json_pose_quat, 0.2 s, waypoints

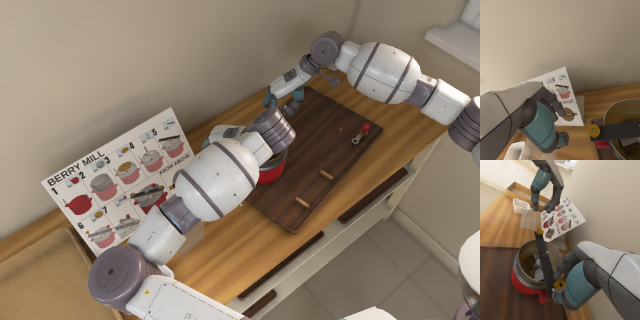R 824 -2 201, 0 -1 -100, 17 98 -1, 21, tips 21 37 153, 34 76 154, 9 80 154. L 683 231 247, 9 4 -100, -64 -76 -9, 34, tips 22 -31 153, 34 -85 155, 9 -85 154. Base. Camera 65 381 1146, 54 -17 -82, -32 -95 -2
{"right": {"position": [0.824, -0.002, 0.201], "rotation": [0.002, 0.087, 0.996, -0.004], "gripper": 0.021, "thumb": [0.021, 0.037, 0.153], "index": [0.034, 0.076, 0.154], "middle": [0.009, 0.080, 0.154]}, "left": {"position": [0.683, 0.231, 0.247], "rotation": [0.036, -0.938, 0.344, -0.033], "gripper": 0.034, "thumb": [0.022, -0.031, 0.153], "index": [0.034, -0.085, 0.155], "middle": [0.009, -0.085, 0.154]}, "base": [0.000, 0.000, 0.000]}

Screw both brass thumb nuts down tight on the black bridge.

{"right": {"position": [0.824, -0.002, 0.202], "gripper": 0.006, "thumb": [0.021, 0.047, 0.150], "index": [0.033, 0.071, 0.153], "middle": [0.008, 0.074, 0.152]}, "left": {"position": [0.699, 0.210, 0.240], "rotation": [0.020, -0.960, 0.279, -0.021]}}
